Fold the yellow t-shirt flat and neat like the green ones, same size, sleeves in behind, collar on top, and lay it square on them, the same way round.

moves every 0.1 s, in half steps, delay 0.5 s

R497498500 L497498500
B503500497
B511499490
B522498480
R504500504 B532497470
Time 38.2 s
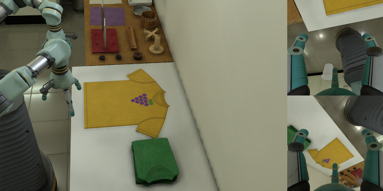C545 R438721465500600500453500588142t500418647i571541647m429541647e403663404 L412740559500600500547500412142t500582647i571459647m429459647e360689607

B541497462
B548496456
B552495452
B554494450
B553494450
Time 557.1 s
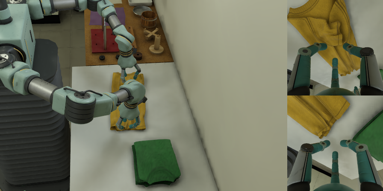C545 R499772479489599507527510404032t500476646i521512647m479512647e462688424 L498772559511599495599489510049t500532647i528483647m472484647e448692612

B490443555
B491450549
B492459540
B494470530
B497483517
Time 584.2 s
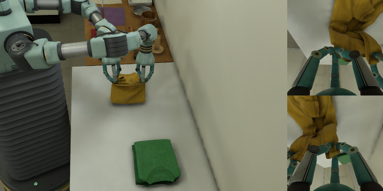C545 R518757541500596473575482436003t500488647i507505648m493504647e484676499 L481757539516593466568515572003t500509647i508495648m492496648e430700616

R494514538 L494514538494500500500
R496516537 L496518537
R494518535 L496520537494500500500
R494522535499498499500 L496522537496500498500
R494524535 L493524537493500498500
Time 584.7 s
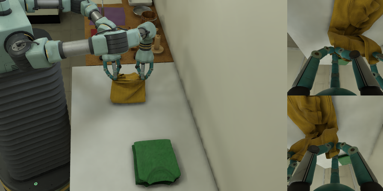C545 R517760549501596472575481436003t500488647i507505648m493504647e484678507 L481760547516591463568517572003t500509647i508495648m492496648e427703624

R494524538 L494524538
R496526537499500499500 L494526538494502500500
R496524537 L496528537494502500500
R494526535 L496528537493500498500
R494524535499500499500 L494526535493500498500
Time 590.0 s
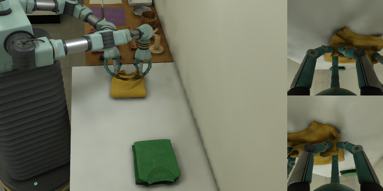C545 R517785583500596473575482436025t500478646i517510646m482510646e468708550 L478786583518589457568520570026t500522646i518490646m482490646e410721647

R490496507510500502500 L500496511515498502500t500494498i492504497m508505497
R490494507511502503500 L500496511517500501500i497501499m503502499
R490494509511502503500 L501496513517500501500t500501501i501499501m499499501
R490494509513502502500 L500496511517500501500i502499502m497498502
R490494509513500502500 L501496513515498502500t500502501i503499502
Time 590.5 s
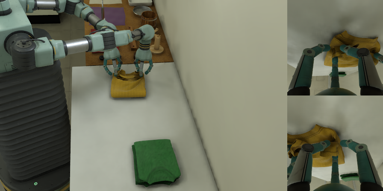C545 R517785585497598479575489435031t500477647i521512647m480512647e469708549 L478787585517593468568513572026t500522646i518490646m482489646e413717645

R490494509513500502500 L500496511515498502500t500501501
R490496509511500503500 L501496513517498501500m498499501
R490496509510500502500 L500496511517500501500i501499501
R491496511510500502500 L498496513514500501500
R491496511507500502500 L498496513511500500500t500504501i505497501m495498501
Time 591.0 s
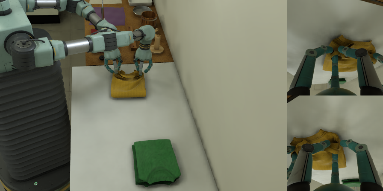C545 R516785589495599488575496434031t500477647i521512647m480512647e472706545 L479787588516597480567504574018t500518645i514492645m486492645e416713643

R491496511507500502500 L498496513510498502500m496498501
R490498512507500502500 L498496513510498502500
R491498511508500500500 L498496513510500502500
R493498510 L497498514508500500500
R491496511506500500500 L497498514508500500500
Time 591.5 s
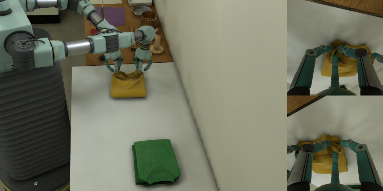C545 R515784592493600496575502434031t500477647i521512647m480512647e473706543 L479787591515598491567496574022t500519646i516491646m484491646e418709640

R491496511507500502500 L497498514508500500500
R491496511508502500500 L497496514510500502500
R491498508508502500500 L498496513510500502500
R491498508 L497496511
R493496504 L498498507506498500500
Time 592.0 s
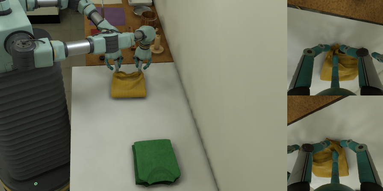C545 R515785595492600501575506434031t500477647i521512647m480512647e472707545 L479787594514599499566491574030t500523647i520488647m480489647e419707639

R491496502503500500500
hold
L497496500
hold
hold
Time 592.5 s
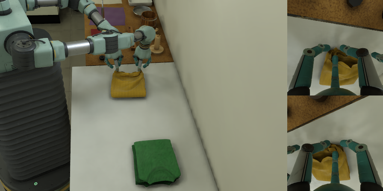C545 R514785599492599506574511434031t500477647i521512647m480512647e471708545 L479787598513599505566487574030t500523647i520488647m480489647e420705638

hold
hold
R495496494500500497500t500497500i503502500m497501500 L494498500499500501500t500504500i503498500m496498500
R497496494 L492498497
R500496494500500494500 L490498495500500503500m497498500
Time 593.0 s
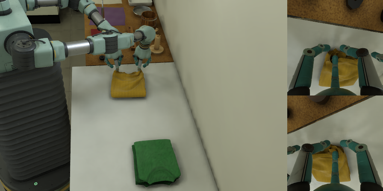C545 R514785599491599507574511434031t500477647i521512647m480512647e472708545 L479787598513599506566487574030t500523647i520488647m480489647e420705638

R499496496502500493500 L489498494501500504500
R500496494500500492500 L487498495500502506500
R505496493502500490500 L487498495500500506500
R506496495502500490500 L486500494498500504500
R506498495502500490500 L486500494498500504500
R507500493502500490500 L485502492500500506500
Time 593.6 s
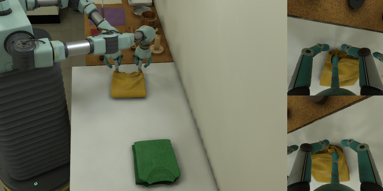C545 R515785599494600508575509434037t500474647i523513647m477513647e473707543 L478787597512599506566488574038t500527647i523487647m477487647e421705638

R510502493502500490500 L483502494498500507500
R512502495502500490500 L482502492498500507500
R513502493502500490500 L480502494498500507500
R513502493502500490500 L478502493
R516500494502502490500 L476500495500500503500
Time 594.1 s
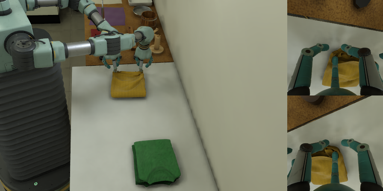C545 R518785598501600509575505434038t500474647i524514647m477513647e475706539 L475787596508600505567491574038t500527647i523487647m477487647e421705637

R516498496502502490500 L476498495500500503500
R516494496500502492500 L479494495
R512490495500504494500 L482490495500496503500
R509484495500508497500 L485484495499494501500
R502480493500512500500 L490478495497490500500
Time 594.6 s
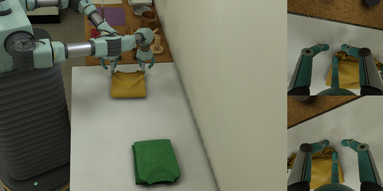C545 R522787598509599510575500434038t500474647i524514647m477513647e476706537 L471788595503600504567495574038t500527647i523487647m477487647e420706637

R498476491499514501500 L495474494497488497500
R492474491498516504500 L500472492497488497500
R492472491498516504500 L502470490497488497500
R488470490498516504500 L506468492497488497500
R488470490500514503500 L506468492499488499500
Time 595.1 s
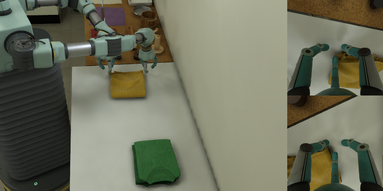C545 R526785597513599510572498430038t500474647i524514647m477513647e476705537 L468786594502600504564496576038t500527647i523487647m477487647e420704639

R485472489500512503500 L507468493499490499500
R486472491500512503500 L506470492499490499500
R486476491498510504500 L507474493500492497500
R486478494498508504500e499500501 L506476495500494497500
R489484497499506501500 L503484497499496499500
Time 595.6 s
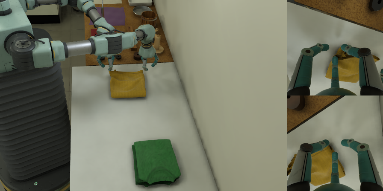C545 R524779595511599507563499422038t500474647i524514647m477513647e477701536 L469780592504600502557496582038t500527647i523487647m477487647e420701640

hold
R496496498
L497498500
hold
hold
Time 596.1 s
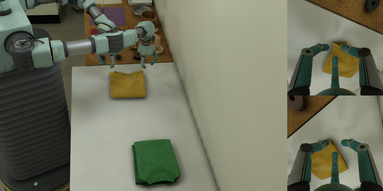C545 R522775594509599506557500418038t500474647i524514647m477513647e479698533 L471775591505600502552496585038t500527647i523487647m477487647e420699639

hold
R494496497
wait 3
R494496497499502501500t500496500i502501500m497502500 L499496499499494499500t500504500i503498500m497498500
R490494495497504503500t500488500i510506500m490506500 L500494497499488499500t500512500i511494500m490494500
R487494495496508504500t500487500i511506500m489507500 L503494494497482497500t500512500i511494500m489494500
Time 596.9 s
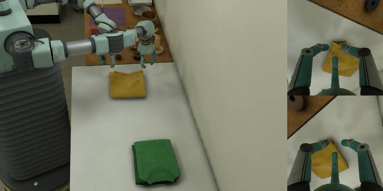C545 R522775594509599506557499418038t500474647i524514647m477513647e479698533 L471775591505600501551497586038t500527647i523487647m477487647e420699639

R487492495496510504500 L506492495497478497500
R486492494494510505500 L506492495497476497500
R486490494494510508500 L506492495496474498500m499499500
R483490494494512508500 L506492492494472497500
R485490492493514507500 L506492492494472497500
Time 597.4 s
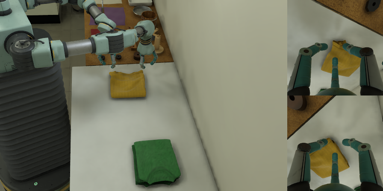C545 R522774593508600504555499416056t500463647i531518647m469517647e479698533 L471774590505600501546497589056t500537647i531482647m469482647e420699639

R485490492493514507500 L507490493494470497500
R485490492493512507500 L507490493494470497500
R483490494493512507500 L507490493494470497500
R483492494493512507500 L506492492497472497500
R486492494493512507500 L505492493497474497500
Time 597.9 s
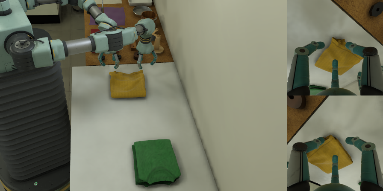C545 R519773592503600499547498412064t500460647i535520647m465520647e477697536 L474773589507600499527499596064t500540647i534480647m466480647e420701639

R486492494494510505500 L505492493497478497500
R488492492494508505500 L504494496496480498500
R488492492496508504500 L504494496496482498500
hold
hold
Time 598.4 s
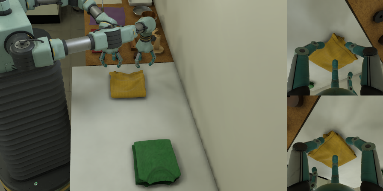C545 R517772591497600493538495408064t500460647i535520647m465520647e476697540 L476772587510599497505502600064t500540647i534480647m466480647e421702638

hold
hold
hold
R493498495
hold
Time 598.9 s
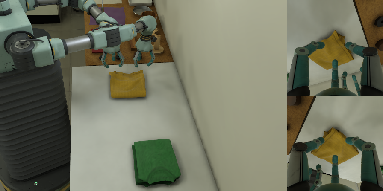C545 R515771590494599491534493406064t500460647i535520647m465520647e474697542 L477771586511599496493505600064t500540647i534480647m466480647e421703638

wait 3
R493506495e494518511 L497506500e501514499
R493524495e494534511 L497524500e501528499
R493544495e494554511 L497544500e503546497
R494554497e492564512 L497554500e501556499
R496550498e494562511 L497550500e500558497
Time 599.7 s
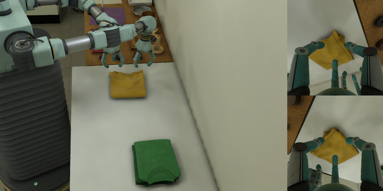C545 R515771590494599491534493406064t500460647i535520647m465520647e475697542 L477771586511599496493505600064t500540647i534480647m466480647e421703638

R494538497e495552510 L497538500e501548499
R494520497e495534510 L497520500
Re495520510
hold
hold
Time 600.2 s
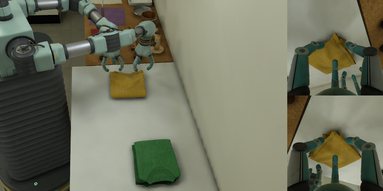C545 R515781590493599491534493406064t500460647i535520647m465520647e475706542 L477781586511599496493505600064t500540647i534480647m466480647e421712638

hold
hold
R494508497 L497510500
R493518498 L497522500
R494526500 L497528500
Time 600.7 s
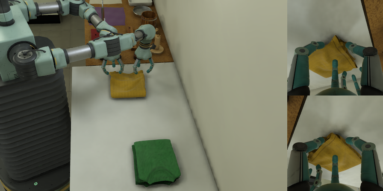C545 R515783590494599491534493406064t500460647i535520647m465520647e475710542 L477783586511599496493505600064t500540647i534480647m466480647e421715638

R496526501 L499526501
R497522500 L497522503
R496520498 L497520503
R496514498 L497516503
R494512500 L499514501
R494510497 L497510500
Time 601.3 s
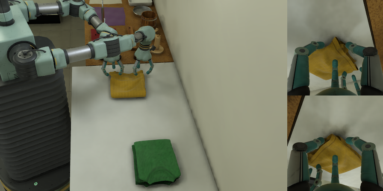C545 R515787590493599491534493406064t500460647i535520647m465520647e474713543 L477787586511599496493505600064t500540647i534480647m466480647e421718637

R493508495 L497508500
R493504495 L497504500
L497504500
hold
hold
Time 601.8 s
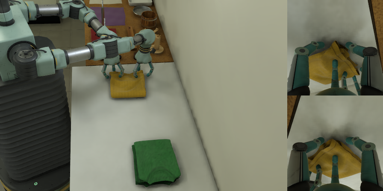C545 R516792591493599491534493406064t500460647i535520647m465520647e471717547 L477792587511599496493505600064t500540647i534480647m466480647e420721637

R493498495t500505500i496498500m504497500 Lt500495500i496502500m504502500
R492498494t500506500i495497500m505497500 L500502500m504503500
R490498493t500506500 Lt500494500i496503500m504503500
R492498491t500506500i495497500m505497500 L499502499t500494500i496503500m504503500
Rt500506500i495497500m505497500 L499502499t500494500i496502500m504503500
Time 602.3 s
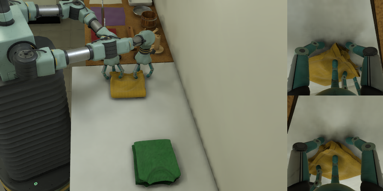C545 R516793591494599491534493406065t500460647i535520647m465520647e471718547 L477793587511599496493505600063t500540647i534480647m466480647e420722637

R495498494t500506500i495497500m505497500 Lt500494500i495502500m504503500
R493498495t500506500i495497500m506497500 L499502499t500494500i496502500m505503500
R492498494t500506500i495497500 Lt500494500i496502500
Rt500506500i495497500m506497499 L499504499501500501500t500494500i496503500m505503500
R495500494t500506500i495497500m507496499 Lt500494500i496503500m505503500
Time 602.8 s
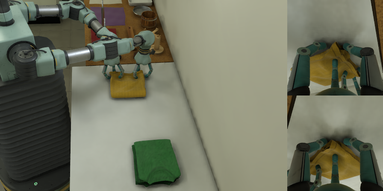C545 R515793590494599491534493406049t500469647i528516647m470517647e472717545 L477793587512599496493505600051t500531647i529484647m469482647e420722637

Rt500506500i495497500 Lt500494500i496503500m505503500
R495500494t500506499i495497499m506497499 L497504500t500494500i496502500m501501500
R493500495t500506499i495497499m506497499 Lt500494499i495502500
R493500495501500499500t500506500i495497500 L499504499t500494499i495502500
Rt500505500i496498500m506497499 Lt500494500i495503500
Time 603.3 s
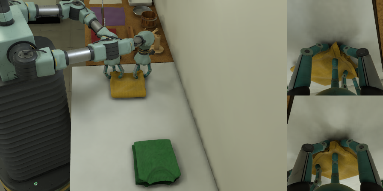C545 R515793590493599491534493406034t500478647i521512647m475515647e473716543 L478793586512599496493505600039t500522647i523487647m471483647e421722636

R496500496t500505500i496498500m501499500 L499504499i495503500
R496502496t500506500i495497500 Lt500495500i495503500
R495502494t500506500i495497500 L499504499503500503500t500494500i495503500
Rt500506499i495497499 Lt500494500i495503500
R495502494501500499500t500507499i494496499 L499504499t500493499i494504499m500501500
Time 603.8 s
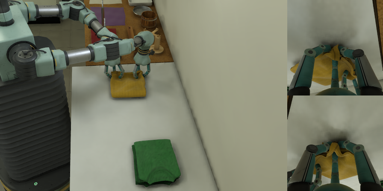C545 R514793589494599491534494406021t500487647i514508647m478513647e474716541 L478793586512599496493505600028t500513647i517490647m471483647e421722636

R495502494t500507499i494496499 L499506499t500492499i494504499
Rt500504498i497497498m502499499 L499506499500500503500t500497498i496504499
Rt500510494i488492493m511494496 Lt500490495i490507494m508506498
Rt500517491i480487487m519490492 Lt500484490i482512488m516510494
R496502496t500520488i476485483m522488488 Lt500479488i477515484m522513491
